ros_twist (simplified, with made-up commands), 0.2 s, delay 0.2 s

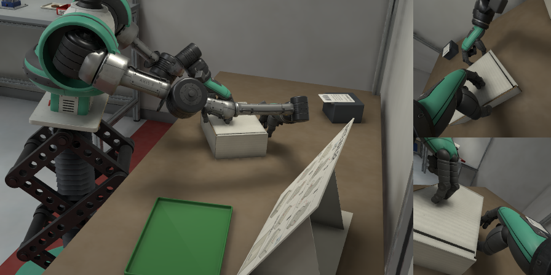R 577 2 55, -22 32 -92, -5 94 33, 36, tips 15 21 124, 23 72 126, 7 72 125, -10 40 66, -22 39 60. L 420 -12 98, -6 0 -100, -99 -15 6, 50, tips 15 -14 124, 23 -80 126, 6 -79 125, -10 -40 66, -22 -40 59. Base. Camera 294 -1463 748, 6 90 -44, 100 -5 4

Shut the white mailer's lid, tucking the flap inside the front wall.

right_twist: {linear: {x: 0.000, y: 0.000, z: 0.000}, angular: {x: 0.00, y: 0.00, z: 0.00}}
right_gripper: {position: 0.035}
right_thumb: {thumb_x: 0.000, thumb_y: 0.000, thumb_z: 0.000}
right_index: {index_x: 0.000, index_y: 0.000, index_z: 0.000}
right_middle: {middle_x: 0.000, middle_y: 0.000, middle_z: 0.000}
right_ring: {ring_x: 0.000, ring_y: 0.000, ring_z: 0.000}
right_little: {little_x: 0.000, little_y: 0.000, little_z: 0.000}
left_twist: {linear: {x: 0.000, y: 0.000, z: -0.002}, angular: {x: 0.01, y: 0.03, z: 0.02}}
left_gripper: {position: 0.051}
left_thumb: {thumb_x: 0.000, thumb_y: 0.000, thumb_z: 0.000}
left_index: {index_x: 0.000, index_y: 0.000, index_z: 0.000}
left_middle: {middle_x: 0.000, middle_y: 0.000, middle_z: 0.000}
left_ring: {ring_x: 0.000, ring_y: 0.000, ring_z: 0.000}
left_little: {little_x: 0.000, little_y: 0.000, little_z: 0.000}
cmd_vel: {linear: {x: 0.000, y: 0.000}, angular: {z: 0.00}}
